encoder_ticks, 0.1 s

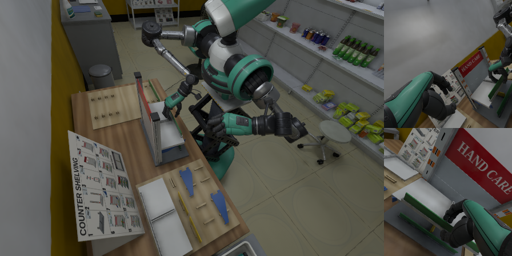R joints 105 15 -110 130 48 -89 121, 343 46 899, 5 4 -100, 100 1 5, 24, tips 15 27 124, 24 66 125, 6 66 125, -10 41 66, -21 39 60. L joints -35 40 78 135 -61 74 155, 302 349 1098, 34 -40 -85, -75 43 -50, 28, tips 16 -25 124, 24 -68 126, 7 -68 126, -10 -40 66, -21 -39 59. Torso joints 248. Base. Camera 606 669 1582, -36 -56 -75, -89 45 9
3244,2219,794,3530,2593,1041,3430,24,15,27,124,24,66,125,6,66,125,-10,41,66,-21,39,60,1645,2501,2931,3587,1356,2888,3811,28,16,-25,124,24,-68,126,7,-68,126,-10,-40,66,-21,-39,59,248,0,0,2048

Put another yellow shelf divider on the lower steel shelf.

3256,2226,815,3537,2615,1033,3419,23,15,27,124,23,65,125,6,65,125,-10,41,65,-21,39,60,1661,2476,2904,3574,1363,2877,3760,27,15,-25,124,24,-66,125,7,-66,125,-10,-40,66,-21,-39,59,248,0,0,2048
